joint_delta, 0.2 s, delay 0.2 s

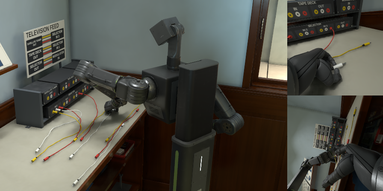R joints -48 10 7 126 131 -57 1, 244 -116 63, 2 86 50, 98 8 -18, 81, tips 13 -11 103, 18 89 104, 4 90 105, -10 90 102, -23 87 86. L joints 100 19 -132 118 -154 68 -11, 496 20 -2, 28 -47 -84, -87 -50 0, 3, tips 15 -27 90, 15 -48 92, 5 -37 62, -8 -34 56, -18 -33 50. Torso joints 630. Base. Camera -1148 1276 892, 69 -63 -36, -66 -75 3

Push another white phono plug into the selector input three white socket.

R500500500500500500500500t500500500i500500500m499500500r500500500l500501500 L498499499498499499500497t500496498i501504498m500500496r500500497l501500498 B500500500
